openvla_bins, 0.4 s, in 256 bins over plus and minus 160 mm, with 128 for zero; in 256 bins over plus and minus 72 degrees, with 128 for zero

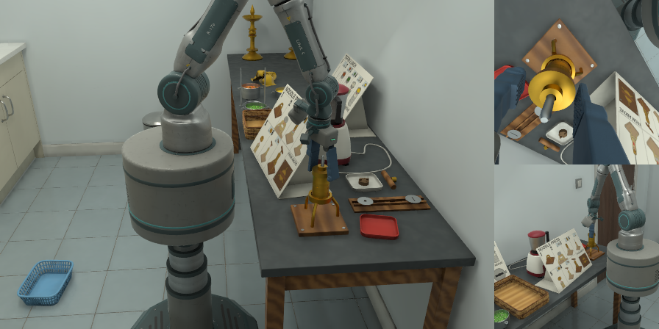R 201 8 1417, -1 83 55, -59 -45 67, 70. Base. Camera 825, -1 -89 -45

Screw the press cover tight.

127 130 125 128 113 120 130 128 128 128
